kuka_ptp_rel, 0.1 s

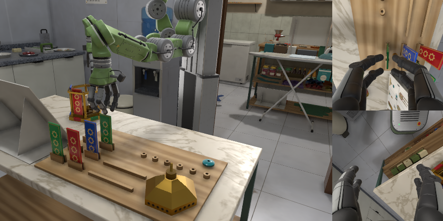R joints 13 -26 88 56 109 161 5, 451 -284 1001, 0 0 -100, 0 100 0, 126, tips 18 -74 147, 18 74 147, -18 74 147, -18 -74 147. L joints 27 15 61 34 124 142 -46, 542 430 995, 0 0 -100, 81 59 0, 18, tips 18 17 146, 18 -17 146, -18 -17 146, -18 17 146. Torso joints 758. Base. Camera 716 1288 1315, -41 -84 -35, -90 43 3

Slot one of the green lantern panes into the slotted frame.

L: PTP_REL {A1 -0.01, A2 -0.18, A3 -1.21, A4 0.79, A5 0.87, A6 -1.17, A7 0.87}
